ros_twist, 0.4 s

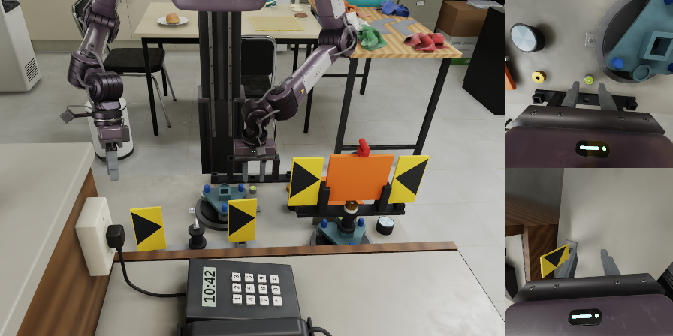R 377 -270 172, 34 0 -94, -89 -34 -32, 44. L 256 89 57, 0 0 -100, 0 -100 0, 36. Base. Camera 1193 -2 764, -81 7 -58, 7 100 3

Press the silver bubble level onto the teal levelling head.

right_twist: {linear: {x: -0.001, y: 0.001, z: 0.001}, angular: {x: 0.00, y: 0.00, z: 0.00}}
right_gripper: {position: 0.044}
left_twist: {linear: {x: 0.004, y: 0.000, z: -0.062}, angular: {x: 0.00, y: 0.00, z: 0.00}}
left_gripper: {position: 0.036}
cmd_vel: {linear: {x: 0.000, y: 0.000}, angular: {z: 0.000}}
